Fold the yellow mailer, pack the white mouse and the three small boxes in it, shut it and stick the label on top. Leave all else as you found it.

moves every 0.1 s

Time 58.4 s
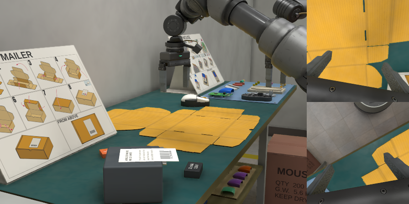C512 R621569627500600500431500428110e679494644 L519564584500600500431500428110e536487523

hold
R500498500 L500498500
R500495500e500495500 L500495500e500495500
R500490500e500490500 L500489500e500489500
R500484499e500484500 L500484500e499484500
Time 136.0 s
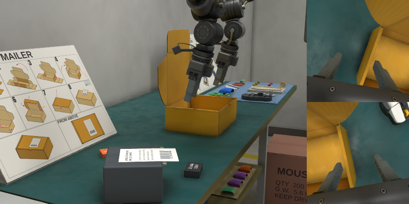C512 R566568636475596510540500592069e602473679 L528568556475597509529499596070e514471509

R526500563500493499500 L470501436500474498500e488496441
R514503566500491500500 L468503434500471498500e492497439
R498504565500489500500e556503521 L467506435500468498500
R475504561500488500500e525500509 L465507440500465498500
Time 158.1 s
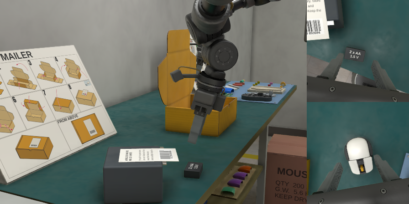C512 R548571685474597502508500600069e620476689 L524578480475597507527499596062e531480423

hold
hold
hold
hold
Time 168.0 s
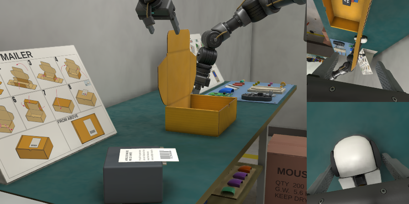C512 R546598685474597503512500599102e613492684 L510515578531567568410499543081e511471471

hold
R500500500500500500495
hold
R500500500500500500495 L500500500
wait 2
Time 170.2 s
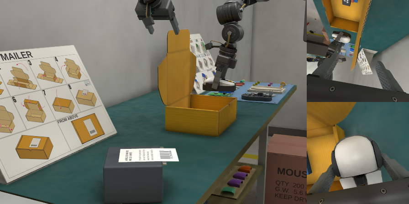C512 R563571633476597510538500593096e602476679 L510515578531567568410499543081e511471471

R468499439499504500500
R469499440500504500500
R474499450e457497450
R481499463500502501500e469490460
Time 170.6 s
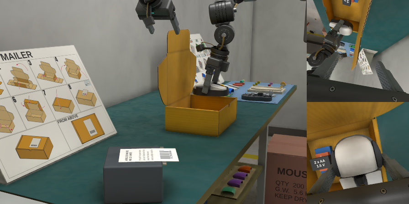C512 R551571611477597511542500591096e580476657 L510515577531567568410499543081e511471471

R489499480e483489476
Re492493489
hold
hold
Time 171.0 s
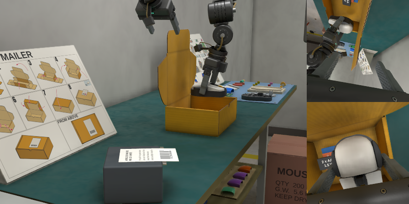C512 R550571607476596511543500590096e576473651 L510515578531567568410499543081e511471471

R500500500
R499502500
R496513502
R494527505
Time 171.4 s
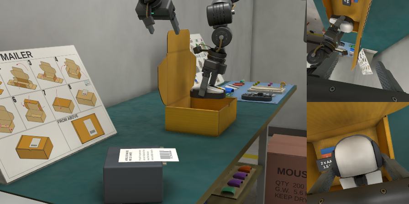C512 R548574608476597511543500590096e576475651 L510515577531567568410499543081e511471471

R495540506
R496545505500500500500
R498542502
R499535500
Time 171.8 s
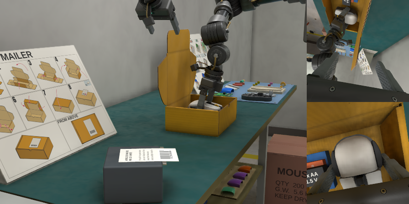C512 R547589609477597511543500590096e577488651 L510515578531567568410499543081e511471471

R501525499
R501516500
R500507500
hold
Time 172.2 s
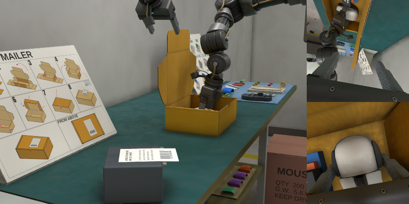C512 R547597609476597511543500590096e578494650 L510515578531567568410499543081e511471471

R500500500
hold
hold
R500500500500500500510
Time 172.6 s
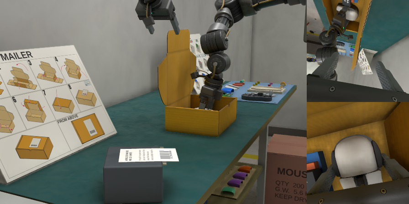C512 R547597609476597511543500590096e577494650 L510515577531567568410499543081e511471471

hold
hold
hold
hold
hold
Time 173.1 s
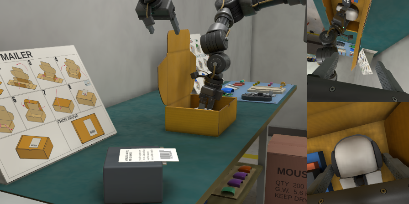C512 R547597609476597511543500590106e577494650 L510515578531567568410499543081e511471471

R500492500
R500478500e497481502
R501461500e496467504
R504449499
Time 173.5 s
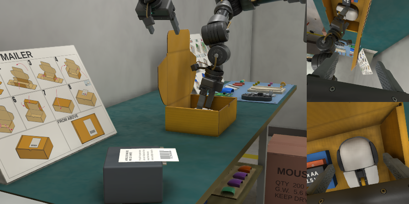C512 R547587609476596511543500590106e577488651 L510515578531567568410499543081e511471471

R509443497498501499500
R516442497496504499500
R521446503489509497500
R523449513481516496500
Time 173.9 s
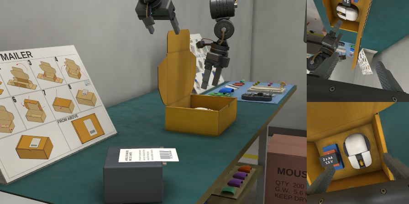C512 R553565609479598504550508586106e580472657 L510515577531567568410499543081e511471471

R522451522473522494500e565475568
R522451526469524494500
R520450527468525494500
R519450526468525494500
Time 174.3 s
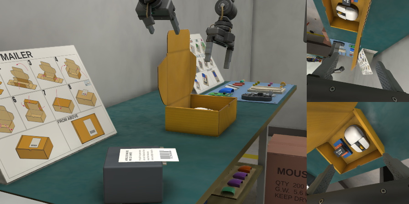C512 R562545619482594471576532557106e608464682 L510515578531567567410499543081e511471471

R518450526468525493500
R517449527468525493500
R509450527469527492500
R497453527470528490500e552504510
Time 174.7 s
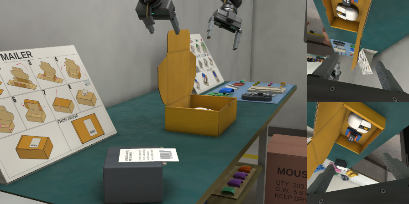C512 R567528628476580445590539517106e640466695 L510515577531567568410499543081e511471471

R479462523474528487500
R460474517480525484500
R447485510485522482500
R442492505489519482500
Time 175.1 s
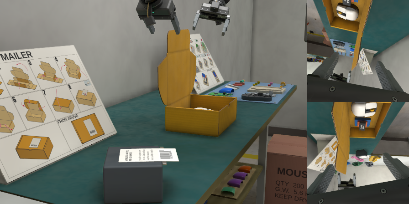C512 R551516636469567432595515471106e639466694 L510515578531567568410499543081e511471471

R449496503492516485500
R464498503495512489500
R480498503498507494500
R492498502499503498500
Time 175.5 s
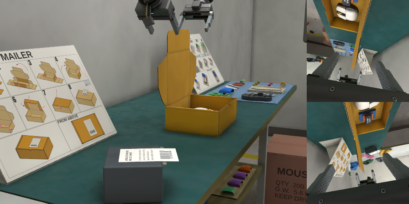C512 R538515637469567433591500458106e625466691 L510515578531567568410499543081e511471471

R499499500500501500500
hold
hold
R496509492500500500460e496501499 L504509509500500500460
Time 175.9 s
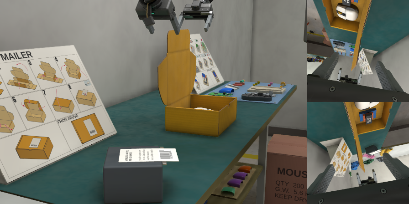C512 R538515637468567433590500457106e625466690 L510515578531567568410499543081e511471471

R492518483500500500460 L508518519500500500460
R488526475500500500460 L513526528499500499460
R486528473500500500460 L512527531500500499466
R488524477500500500464 L511524526
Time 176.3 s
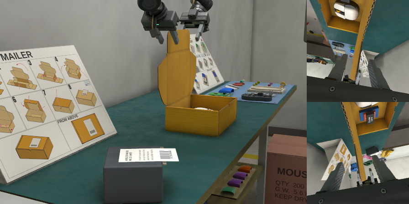C512 R533525627468567433590500457054e619470688 L515525589532567567410500543040e510476480

R492517484 L507516517500500500500
R497507492 L504507507
L503502502
R501499499
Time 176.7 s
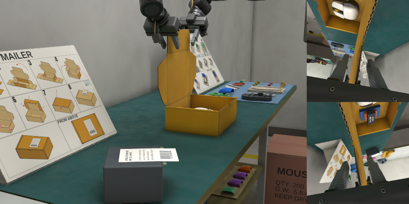C512 R532528624468567433590500457040e615473687 L516528592532567567410500543040e510479484

hold
hold
hold
hold
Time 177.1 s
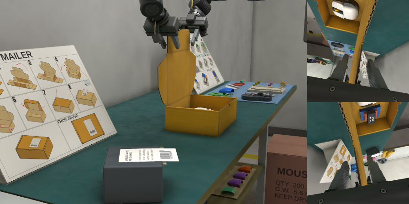C512 R531528624468567433590500457040e615473687 L516528592532567567410500543040e510479484

hold
R501500500
hold
hold
hold
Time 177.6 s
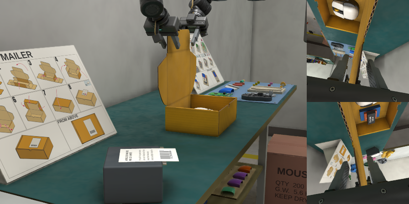C512 R532528624468567433590500457040e615473687 L516528592532567567410500543040e510479484

R501500500
hold
hold
hold
R500500500500500500460 L500500500500500500460
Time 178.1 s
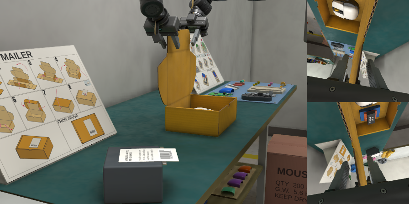C512 R532528624468567433590500457040e616473687 L516528592532567567410500543040e510479484

hold
hold
hold
hold
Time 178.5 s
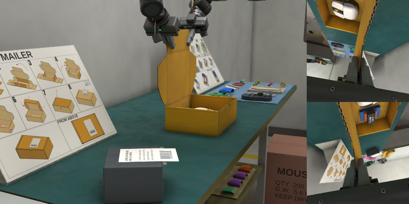C512 R532528624468567433590500457003e616473687 L516528592532567567410500543003e510479484

hold
R500500500500500501500
R502500499502500504500 L502500499502500504500
R505500498504500508500 L505500497504500508500
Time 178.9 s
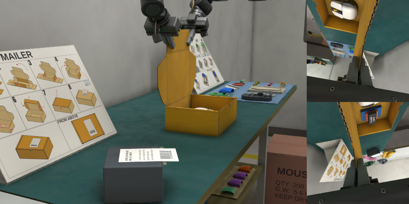C512 R532528624466567434590504457002e616473687 L516528592530567568410496543003e510479484

R510500495507500514500 L510501495507500514500
R513501494509500520500 L513501493509500520500e501504476
R517503492512500526500 L517503492512500526500
R519504491514500531500 L519504491515501530500
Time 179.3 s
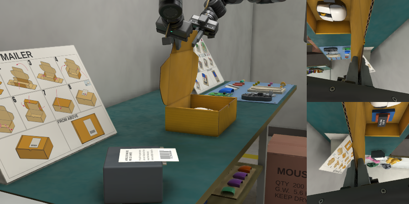C512 R537528622447563443585534460003e626476691 L522528589510563577415465540003e510481475

R518506490517499537500e540525510 L519506492518501536500
R516507491518499540500e540534507 L517506493520501539500
R513507493517499539500e537541503 L514507495519501537500
R510507494515499535500 L512507497518502534500
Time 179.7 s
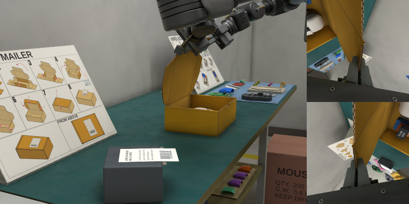C512 R544531619420542457555579474003e641487694 L528531586483542589445421526003e514497464

R507507495514498533500 L510506498517502531500
R505506496514498533500 L507506499517502531500
R503507497515498534500 L505507501517503532500e541566488
R501507499516498537500 L503507502518503535500e539555494
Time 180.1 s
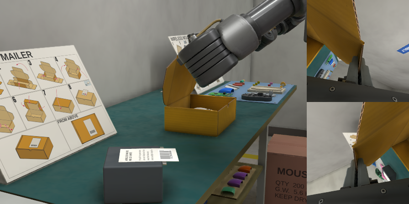C512 R546533618408512462516598493003e649506691 L529533585471512595484402508003e529526457

R499507499518498540500 L502507502520502539500e535545499
R498507500519499541500 L500508502520501540500
R497507500518499540500 L500508502519501540500
R497506500517500537500 L499507502517501536500
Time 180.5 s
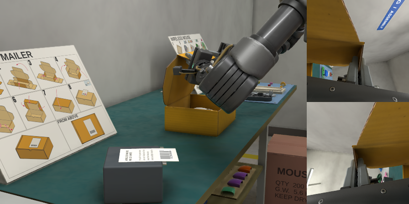C512 R545536618413473459464592517003e649523683 L529536585476473593536408483003e540540458

R497505500515500533500e480528479 L499506502515500533500
R498503500511501524500 L500504502511500524500
R499501499506501513500 L500502501506500513500
hold
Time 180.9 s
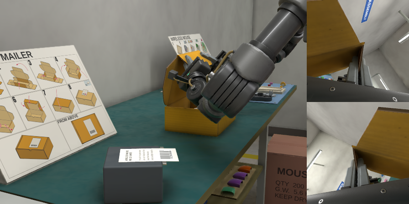C512 R544538619422457454441576528002e643531677 L528538585486457589559424472003e543544464

hold
hold
R495494501490501481540 L497495503491500480540
R492490502481501461540 L494491504481500460540e486481481
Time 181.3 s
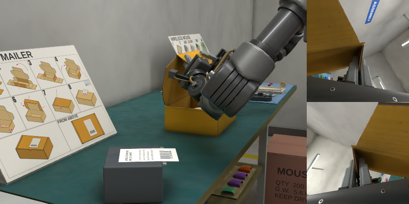C512 R543536619416466458454586522015e644529678 L528537586480466592546414478003e542543463

R491487503476500450540 L493488504476500450540e475469482
R492488504477499451532 L492489504477500452540e466459492
R493489507479500456500 L489489502479500457534e465454496
R496491510483500462500 L489491498482500463500e467451497
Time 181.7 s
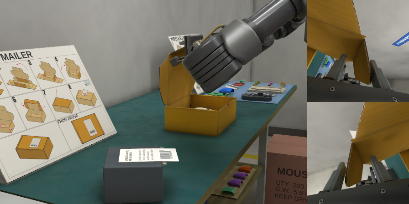C512 R541532621409511461515599492054e647510689 L525532587473511596485401507055e531529458

R503489512485500467500 L491489490484499468500e469446495
R514484516488500474500 L496485479487499474500
R524480520489500478500 L498480468489500477500
R529480525487498478500 L499481461491502475500
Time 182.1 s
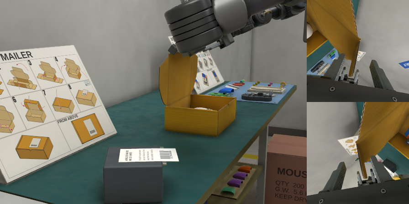C512 R546526628416534457547585477054e652491695 L523525578480534592452415522055e521508453

R527486529482495477500 L494486461493505471500
R517500532474492478500 L487501466499509466500
R508514532467489480500 L480515473505512462500
R501522533463487482500 L475522477509513460500
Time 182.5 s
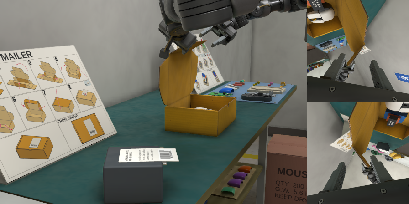C512 R553526640434536434572555457054e661484696 L518526565509536593422445529055e523497440

R500523534463487483500 L473522478510513460500
R500523534463487484500 L474522478511512460500
R499525532464488485500 L475525481511512462500
R493531525470490487500 L477530490509510469500
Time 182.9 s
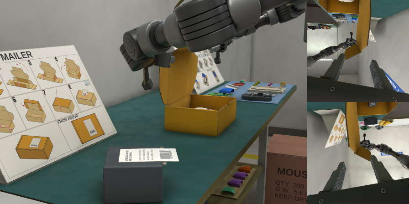C512 R552534652450513414586519453054e650495694 L508534558535514593409482537055e525506442

R487534516479492491500 L479534500506508478500
R485531506489496496500 L485531507504504488500
R488522500496499499500 L492522509
R495510497499500500500
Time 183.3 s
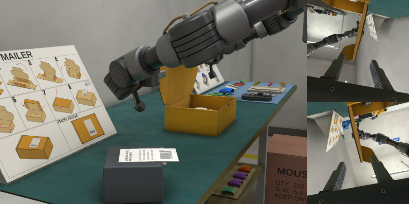C512 R547547656457500410590502457054e637508689 L501547560543500590410498543055e523515455

L502501501
hold
hold
hold
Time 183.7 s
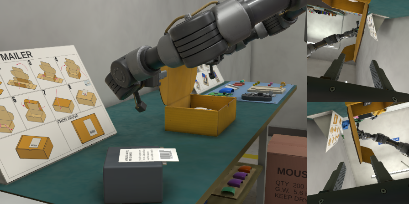C512 R547547656457500410590502457054e636508688 L502547560543500590410498543055e523515456

hold
R499499500 L500500500
R499499500 L500500500
hold
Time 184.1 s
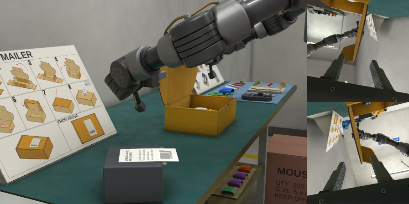C512 R547547656457500410590502457054e636508688 L501547560543500590410498543055e523515456

hold
R496500491500500501464 L505500510500500500464
R492500481 L511500520500500501500
R489500472501500502500 L516500528
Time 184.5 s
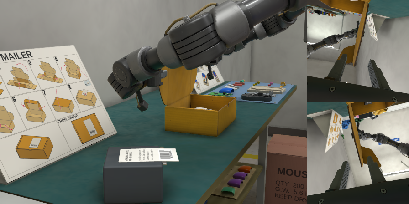C512 R545547653457500410590503457039e635509688 L503547564543500590410497543047e523516458

R489500471 L516500529501500502500
R490499475501500501500 L514499525
R493499483501500501500 L510499518
R496499491 L505499509
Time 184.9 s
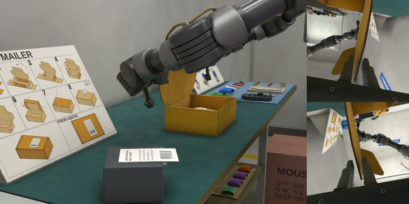C512 R541547642457500410590505457018e633510687 L509547574543500590410496543019e523519463

hold
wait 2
L500500500
R501500501500500500497 L500500500500500500497
hold
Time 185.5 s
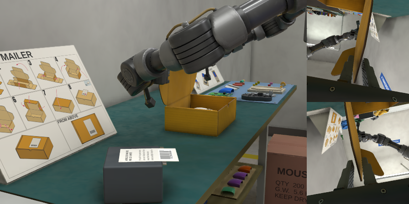C512 R541547642457500410590505457018e633510687 L509547574543500590410495543019e523519463

R500500500
R500500499500500500497 L501500500500500500497
hold
R500500500500500500497 L500500500500500500497
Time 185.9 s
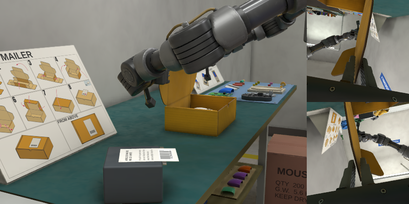C512 R541547642457500410590505457012e633510687 L509547574543500590410496543013e523519463

hold
R500500500500500500497 L500500500500500500497
hold
R500500500500500500497 L500500500500500500497
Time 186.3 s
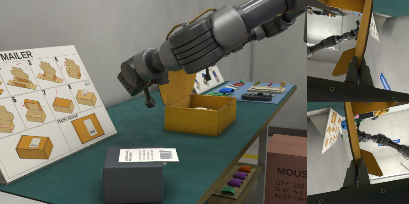C512 R541547642457500410590505457003e633510686 L509547574543500590410496543004e523519463

hold
hold
R500500500500501500507 L501500500500499500500
R501500499500506500500 L502501499500494500500e505503487
R503501498499512501500e526504504 L504501499501488500507
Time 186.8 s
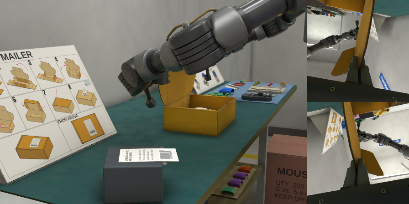C512 R541547642456500410590505457002e635511687 L509547574542500591409496542003e524520462

R506502495499520501500 L507502498501480500500
R508502493498527501500 L510502498501473500500
R508502491498536501500 L513502500502464499500
R507501488497543501500 L514501502503458499500
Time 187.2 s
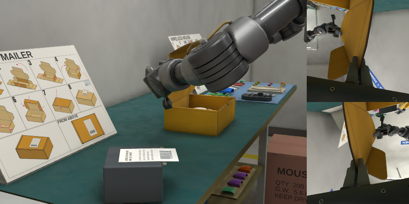C512 R544547640427498432568506427003e653514688 L512547573506499600400494506003e535529448

R506501486497547501500 L515500505503454498500
R504500485497547501500e516545474 L515500507503453498500e560564524
R501499485497546501500e498564457 L514499509503454498500
R499500486497544501500 L512500510503456499500
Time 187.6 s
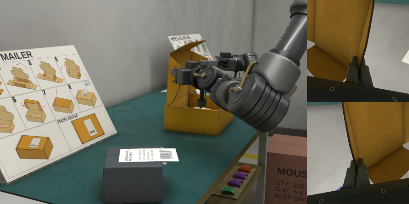C512 R546547635401495490510503401003e662531678 L517547575445495583417497444003e559553454

R498501487497541501500 L509501511503459499500
R498502487498536501500 L508502510502464499500
R498501490498529500500 L506501507501471498500
R498501492499521500500e485536425 L505502505501479499500
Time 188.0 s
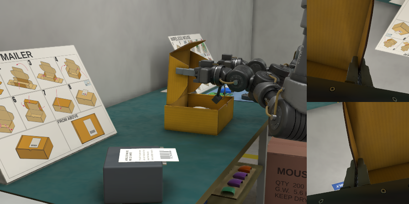C512 R545547631408495540460500408003e653560644 L520547578411495545455499411003e590568488

R502503494500511501500e500520453 L505503501501489500500
R507506494500504502500e512511473 L508506498501496501500
R512508493501500502500e518505486 L513509494501499501500
R515513492500500500500 L515513493
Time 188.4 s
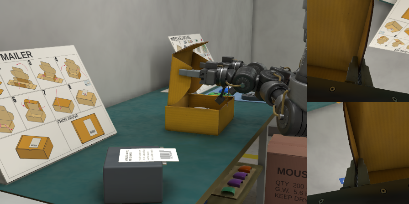C512 R547549629413492549451499413003e656566630 L523549578407491536463500407003e596569494

R518517491 L518518491499501498500
R519521491500499497500 L518522490
R520526490499498496507 L519527489498502496500
R520530490498497494500 L519531489497502494500
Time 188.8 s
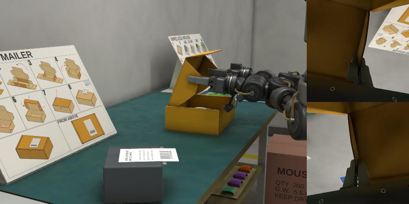C512 R555555626412491547453499412003e664566629 L531555574408491539461500408003e601570488

R517532491498497493500 L516534490496502492500e512501484
R514532493498497493500 L513534491497502493500e509500485
R511530495498497494500 L510532493498502494500e506500486
R507525496499497496500 L507527495499503496507
